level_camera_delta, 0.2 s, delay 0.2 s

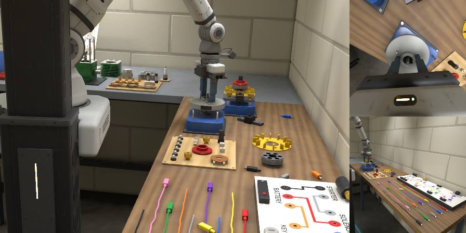R 129 379 1534, 0 100 0, 54 0 -84, 41. Base. Camera 473, 1 28 96, 100 -4 0

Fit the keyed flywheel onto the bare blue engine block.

R499509500500500500488 B500500500
